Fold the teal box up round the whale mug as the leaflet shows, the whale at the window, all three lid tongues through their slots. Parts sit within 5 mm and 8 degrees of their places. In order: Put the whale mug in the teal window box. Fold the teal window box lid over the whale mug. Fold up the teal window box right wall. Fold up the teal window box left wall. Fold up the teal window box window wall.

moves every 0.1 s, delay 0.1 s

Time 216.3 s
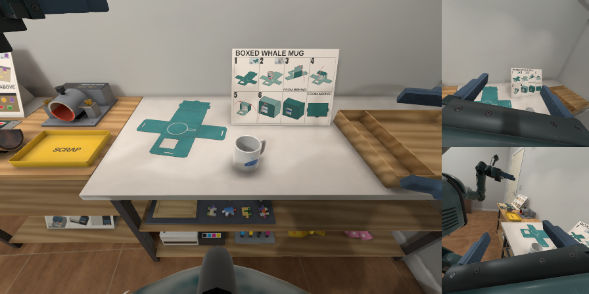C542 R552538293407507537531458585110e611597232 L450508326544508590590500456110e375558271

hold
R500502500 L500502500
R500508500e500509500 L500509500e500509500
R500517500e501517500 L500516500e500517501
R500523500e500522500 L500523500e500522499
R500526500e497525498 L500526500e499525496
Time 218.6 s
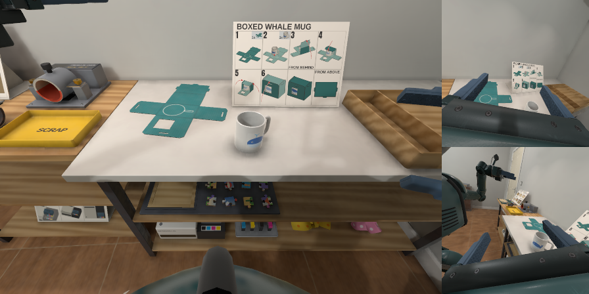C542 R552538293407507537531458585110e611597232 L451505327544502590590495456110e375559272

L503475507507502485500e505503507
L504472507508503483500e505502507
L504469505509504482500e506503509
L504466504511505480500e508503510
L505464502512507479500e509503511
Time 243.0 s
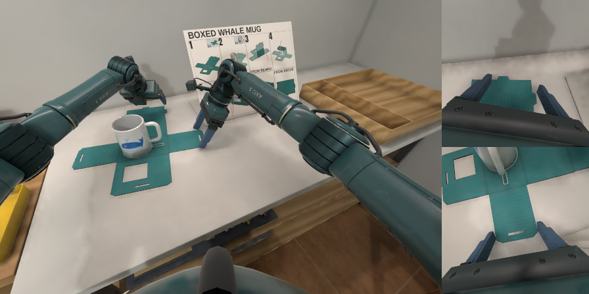C542 R480597366454588489474499596088e547558310 L431591411496577564600500506096e413557304

L500500500500500500500
hold
L500500500
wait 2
L500505505
L500510510
L501511510
L500510508
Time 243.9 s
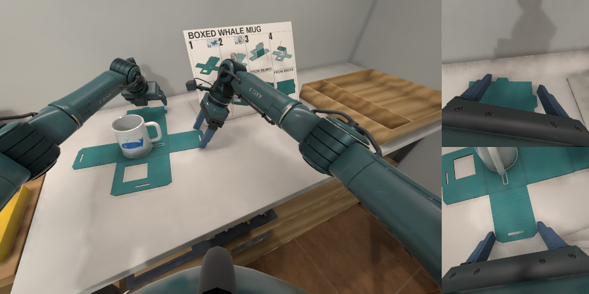C542 R480597366454588489474499596088e547558310 L431594414496577564600500506096e418557306

L500509505
L500506502
L500504500
hold
hold
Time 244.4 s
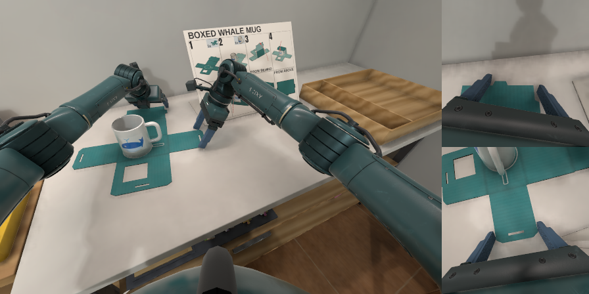C542 R480597366454588489474499596088e546558310 L431597416496577564600499506096e420557306

hold
hold
hold
L500502500500500500490
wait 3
L499502500500500500487
hold
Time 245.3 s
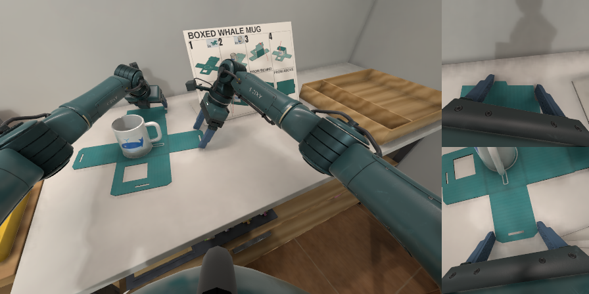C542 R480597366454588489474499597088e547558310 L431597416496576564600499506085e420557306

hold
hold
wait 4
L500497499503500501500
L500492498506500502500
L500488498508500502500
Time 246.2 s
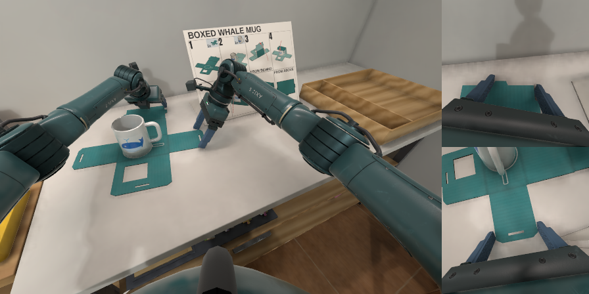C542 R480597366454588489473499596088e547558310 L431596415495573568600500507084e416559305

L501485498508500503500
L502480496508500503500
L503476494508500503500
L503474492505499504500
L503474491501499503500
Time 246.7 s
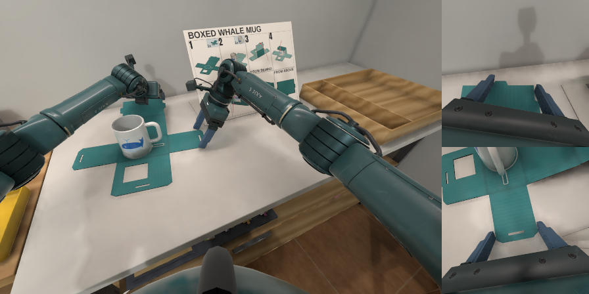C542 R480597366454588488473499596088e547558310 L431584413490562578599506508084e408558301

L504473490500499503500
L505474488499499503500
L505475487499498502500
L505477486499498502500
L505478484499498502500
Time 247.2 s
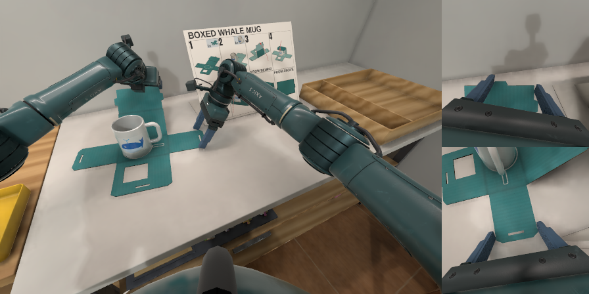C542 R480597366454588488473499596088e547558310 L433570407484561577599513511084e405553301

L505478482499497502500
L505480481500497502500
L506482480500497501500
L506484479499497501500
L506485478500497501500
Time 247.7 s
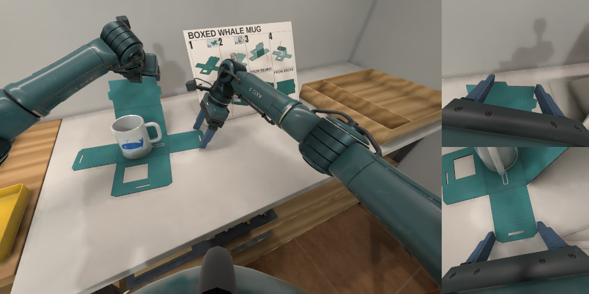C542 R480597366454588488473499596088e546558310 L436559396477561576597517516084e402549300

L506487479502498501500
L505490481505498501500
L503493486509500501500
L502497491513501502500
L502499493513501502500
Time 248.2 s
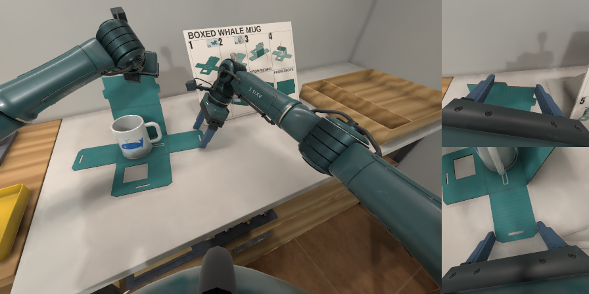C542 R480596366454588488473499596088e546558310 L438554387472548583596519521084e397550297

L502501493511500502500
L502506493507498501500
L501510494503496499512
L501510496
L500505499499499499500
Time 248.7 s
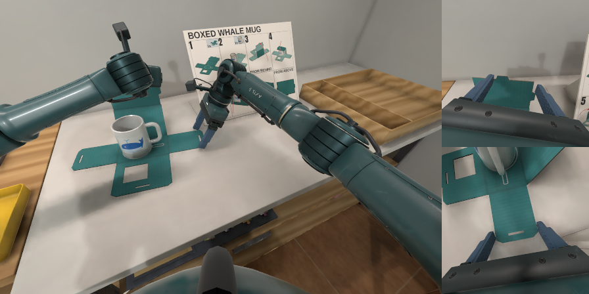C542 R480597366454588488473499596088e546558310 L439556384468536588594520527096e396553295

hold
L499501502499500499500
R501499498 L492506507494504499500
R503498495 L485511512488507498460
R505497491500501501500 L481513514485508498460
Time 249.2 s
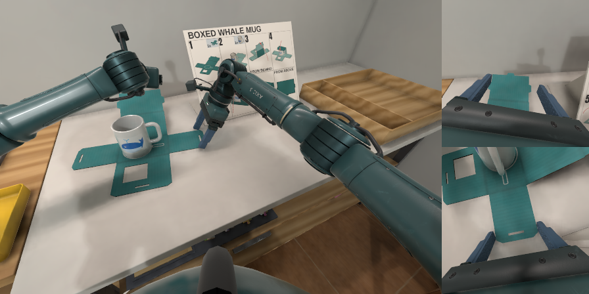C542 R481596365454588489474499597088e549559310 L436559387473545585596520520092e394553294

R507497488 L481514515484509498460
R509498486500500501500 L481514514484509497460
R509498485 L481514514484509497467
R509498486499500500500 L481514514485509498500
R508499487499501500500 L481513513485509498500
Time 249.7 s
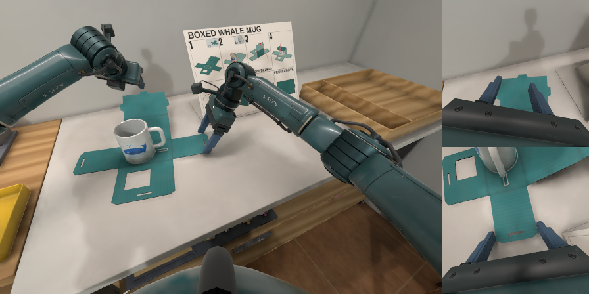C542 R485595357454588490476499597088e560564309 L425567395489570571598518497048e393550294

R506499489 L480513512485509498500
R505499491 L483512511486508498500
R503499495 L490507507492504499500
hold
L500499499500500500500
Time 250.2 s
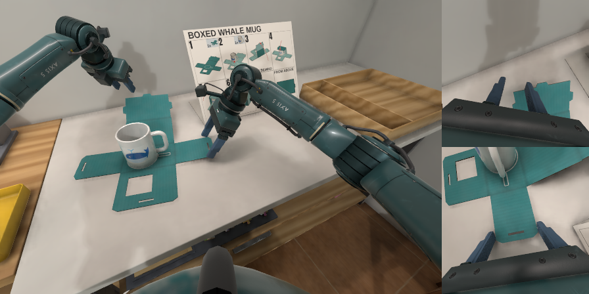C542 R487595354453588490477499597088e565566308 L418571399499582557598513484042e399547298

hold
L500500500
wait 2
L500508507
L501516513500501500500
L501521514
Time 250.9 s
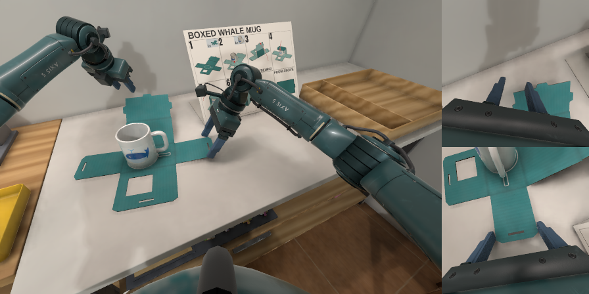C542 R487595354453588490477499597088e565566308 L418573401499582557598512484042e401548300

L501520511
L502512502
L502503492
L502495488
L503489488
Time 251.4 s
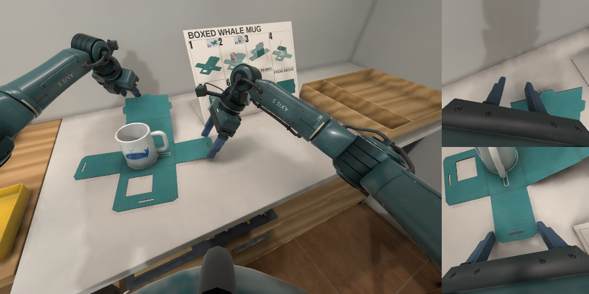C542 R487595354453588490477499597088e565566308 L419580402499582558598513483041e401550299

L504485487
L504484487
L504483487
L504482486
L505479480
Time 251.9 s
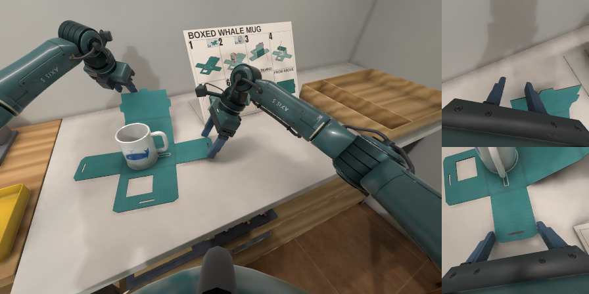C542 R487595354453588490477499597088e565566308 L421571396499582558598513483041e396547296

L506477474
L508478469501502500500
L509480467501504500500
L510484464501506499500
L511487463501507499500
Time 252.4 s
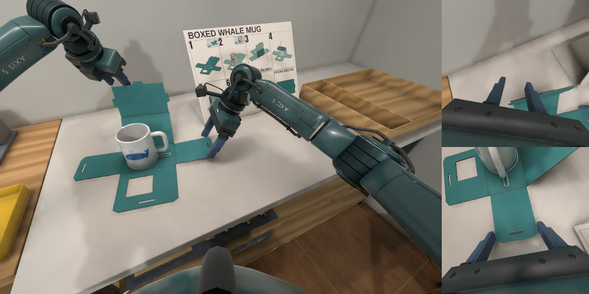C542 R487595354453588490476499597088e565566308 L425559380502581559597513479041e386545288

L511492462501508499500e480497479
L511496462502509499500
L511501463502509499500
L511506465501510499500
L511513470502511498500
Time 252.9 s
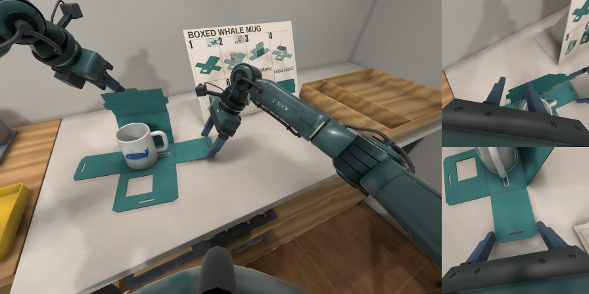C542 R487595354453588490476499597088e565566308 L431555359513578561593512465042e376545275

L510519475503513498500
L510524481502514498500
L509526487502513498500
L506522492502510498500
L503516497501506498500
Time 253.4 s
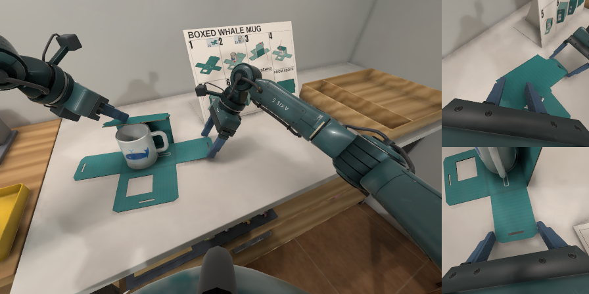C542 R487595354453588490476499597088e565566308 L436567347530574560583512445041e369550263

L501512499
L500509500500501500500
L500505500
hold
hold
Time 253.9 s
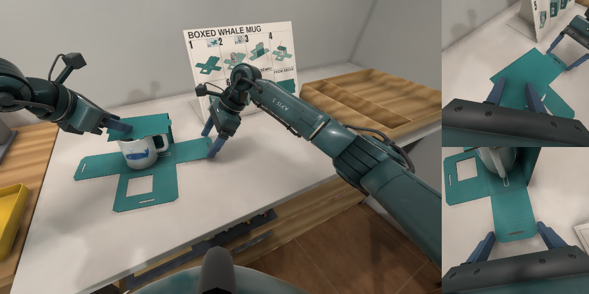C542 R487595354453588490476499597088e565566308 L437571347534573560580511442041e369551261

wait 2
R499493500
R497485500
R495480499
R494479499
R491479498500500500500
